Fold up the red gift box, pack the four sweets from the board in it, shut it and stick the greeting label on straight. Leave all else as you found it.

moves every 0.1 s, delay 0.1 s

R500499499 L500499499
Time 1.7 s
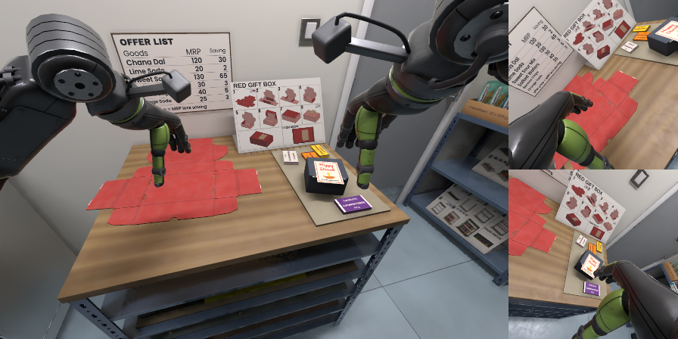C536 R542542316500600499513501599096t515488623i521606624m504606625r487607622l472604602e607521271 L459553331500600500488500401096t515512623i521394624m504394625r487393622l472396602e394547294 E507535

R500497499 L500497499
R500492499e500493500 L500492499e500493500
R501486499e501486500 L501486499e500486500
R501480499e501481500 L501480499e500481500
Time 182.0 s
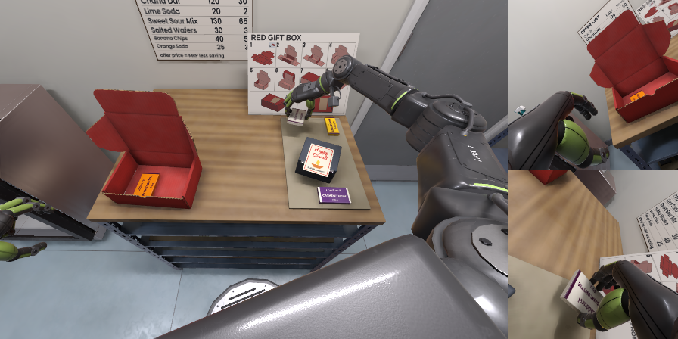C554 R543617399503598517404498529051t517516626i522584626m503580625r488592621l472593608e590563317 L390599284496591542507542410057t515489625i523417626m506417625r490460566l479461559e389571166 E480554

R482480471500498500500e520486489
R477492461500498500500
R474496457500498501500
R473499455500497501500
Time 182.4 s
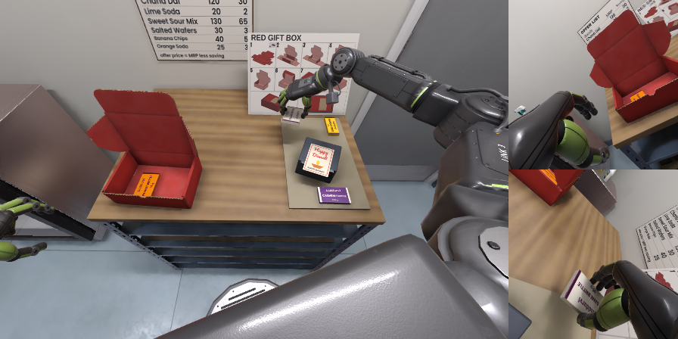C554 R534609386503598518404498527051t517516626i522584626m503580625r488592621l472593608e598557313 L390599284496591542507542410057t515489625i523417626m506417625r490460566l479461559e389571166 E480554

R473499455500497500500
R472499455499497500500
R472499455
R473499455500498500500
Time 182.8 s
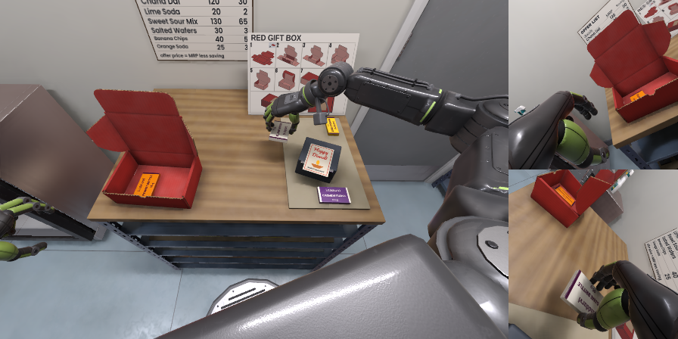C554 R522609367502598517403498523051t517516626i522584626m503580625r488592621l472593608e603556310 L390599285496591542507542410057t515489625i523417626m506417625r490460566l479461559e389571166 E480554

R473499455500497500500
R472499455500497501500
R472499455500498501500e492501506
R472499456499498500500
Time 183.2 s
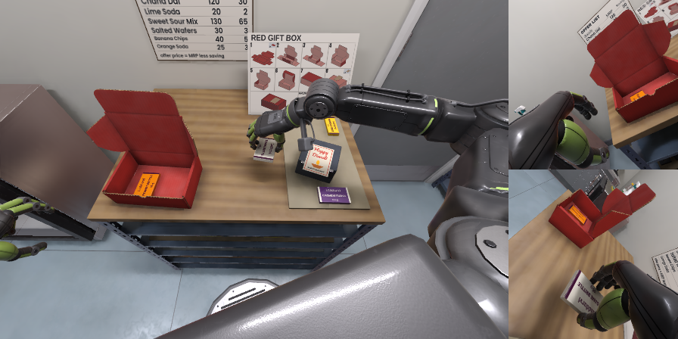C554 R509609347501598518402498519051t517516626i522584626m503580625r488592621l472593608e603557309 L390599285496591542507542410057t515489625i523417626m506417625r490460566l479461559e389571166 E480554

R471498459499497500500
R468499464499497500500
R465499470500498500500
R460499476500498501500
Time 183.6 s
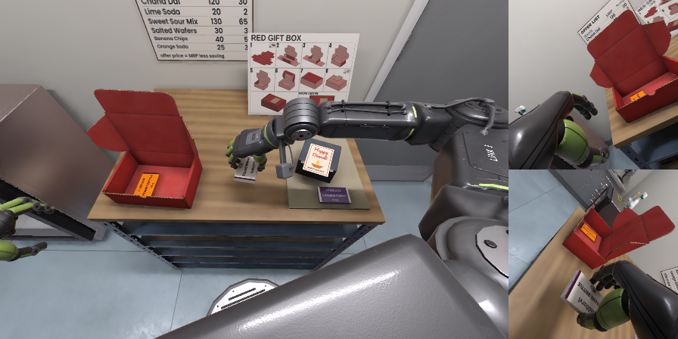C554 R495609330501599517401498516051t517516626i522584626m503580625r488592621l472593608e596560315 L390599285496591542507542410057t515489625i523417626m506417625r490460566l479461559e389571167 E480554

R456499482500497501500e456508521
R453499489500497500500
R451498494500498500500
R451498498500498500500
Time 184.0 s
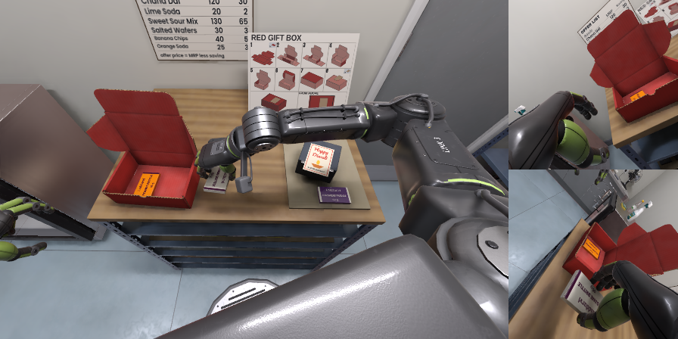C554 R475609324500599517401498512051t517516626i522584626m503580625r488592621l472593608e577563324 L390599285496591542507542410057t515489625i523417626m506417625r490460566l479461559e389571166 E480554

R452499502500497501500
R451499506500497501500
R451499510501498501500
R456504512501498501500e456499499
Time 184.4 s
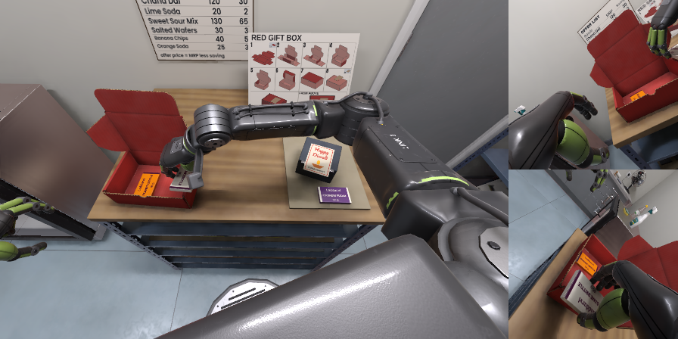C554 R453609325500599517400498508051t517516626i522584626m503580625r488592621l472593608e555565328 L390599284496591542507542410057t515489625i523417626m506417625r490460566l479461559e390571166 E480554

R464511511500498501500e465501497
R477524508
R489536505501499501500
R497545502
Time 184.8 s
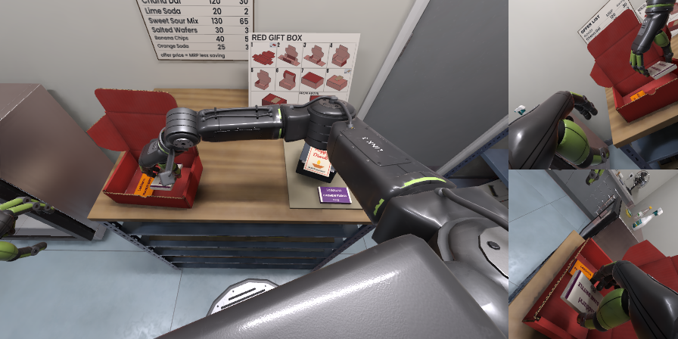C554 R439617330499599517400498506051t517516626i522584626m503580625r488592621l472593608e540567327 L390599284496591542507542410057t515489625i523417626m506417625r490460566l479461559e390571166 E480554

R501546501
R502535500
R502519500
R502507499
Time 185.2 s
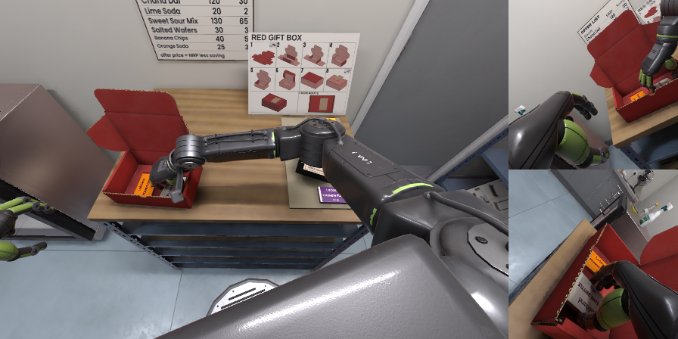C554 R438635330499598517400498506051t517516626i522584626m503580625r488592621l472593608e538577323 L390599284496591542507542410057t515489625i523417626m506417625r490460566l479461559e390571166 E480554

R502502499
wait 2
Rt500508499i500496500m500496499
Rt499500500i500499500m500499500
Rt500498500i500502500m500502500r500502500l500502499
Rt500496501i500504500m500505500r500505500l500504498
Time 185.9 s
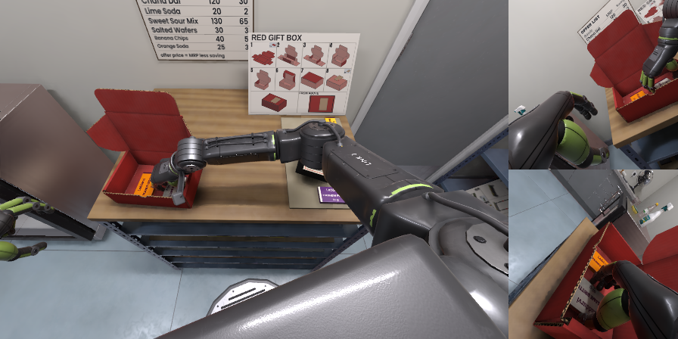C554 R438636330498598518400497506052t517515626i522584626m503580625r488592621l472593608e538578322 L390599285496591542507542410057t515489625i523417626m506417625r490460566l479461559e390571166 E480554

Rt500486500i500514500m500516501r500511500l500508496
R501500500t499475496i500519498m501527500r500511499l499512494
Rt499481496i499515498m501520500r500507500l500507497
Rt499489497r500504500l499506497
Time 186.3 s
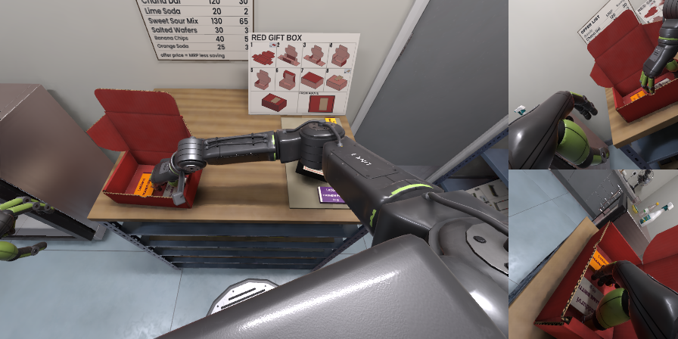C554 R438636330499598517400498506082t517500626i522599626m503597626r488603621l473599605e538578322 L390599284496591542507542410057t515489625i523417626m506417625r490460566l479461559e390571166 E480554

Rt499493498
Rt499494498
Rt499494498
Rt499494498
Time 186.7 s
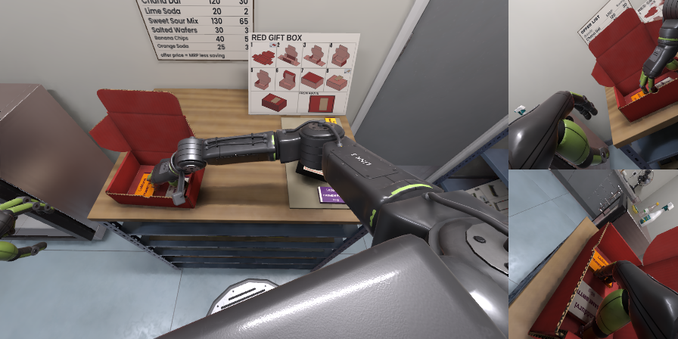C554 R438636330499598517400498506096t515490623i521604625m504607625r488607621l472605602e538578322 L390599284496591542507542410057t515489625i523417626m506417625r490460566l479461559e390571166 E480554

hold
hold
hold
Rt500498499
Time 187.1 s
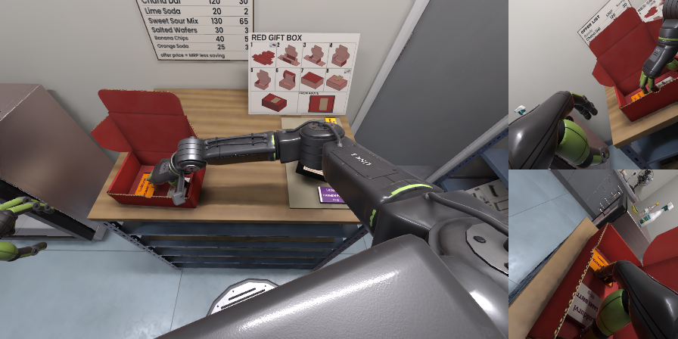C554 R438636330499598517400498506096t514486622i521604625m504607625r488607621l472605602e538578322 L390599284496591542507542410057t515489625i523417626m506417625r490460566l479461559e390571166 E480554

Rt500499499
hold
R502492499t501500500
R502482499t501501500
R501468500t501503501e500482507
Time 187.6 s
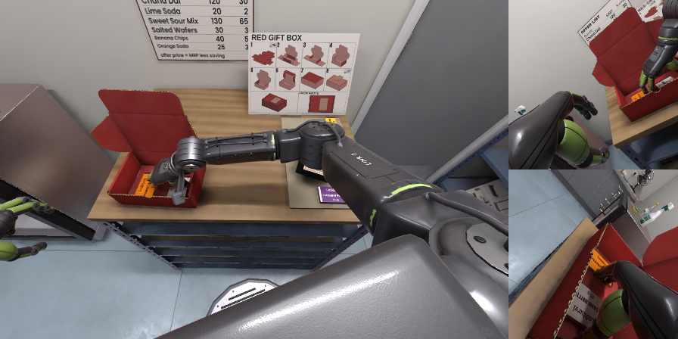C554 R438635330499598517400498506096t515486622i521604625m504607625r488607621l472605602e538578323 L390599284496591542507542410057t515489625i523417626m506417625r490460566l479461559e390571166 E480554

R501456499t500502501e499475509
R504452497500501500500
R510457494500503500500t500500501
R520469489499506500500t500499500
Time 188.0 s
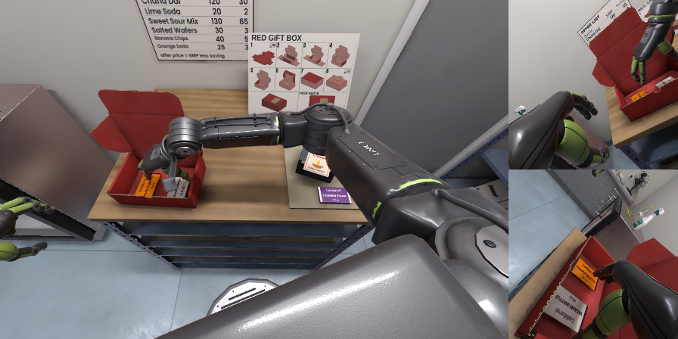C554 R438618330499598518400497506096t515488623i521604625m504607625r488607621l472605602e539569326 L390599284496591542507542410057t515489625i523417626m506417625r490460566l479461559e390571166 E480554

R532482482499509501500
R542492481499511501500
R549497484498513501500
R551499489498514501500e540503497
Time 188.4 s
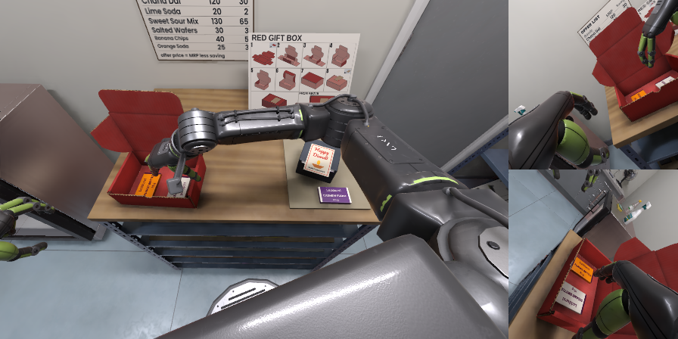C554 R451609323499599517402496519096t515487623i521604625m504607625r488607621l472605602e550567328 L390599284496591542507542410057t515489625i523417626m506417625r490460566l479461559e390571166 E480554

R550500495499513501500e541500495
R549501500499512500500
R550501504498513500500
R550500509498513501500
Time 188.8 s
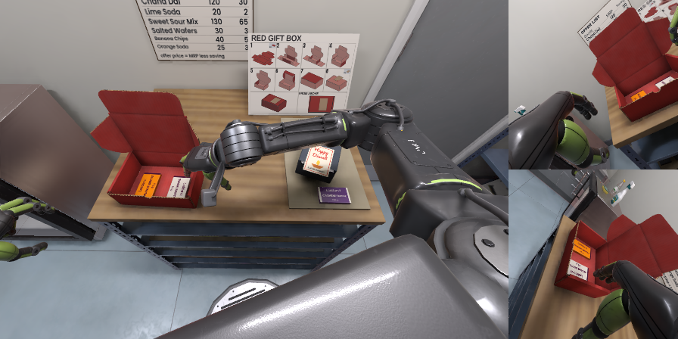C554 R473609321501599515408495538096t515487623i521604625m504607625r488607621l472605602e569568325 L390599285496591542507542410057t515489625i523417626m506417625r490460566l479461559e390571166 E480554

R549500514499513501500
R547500520499513500500
R543500525499513500500
R541500529499513501500e537487480
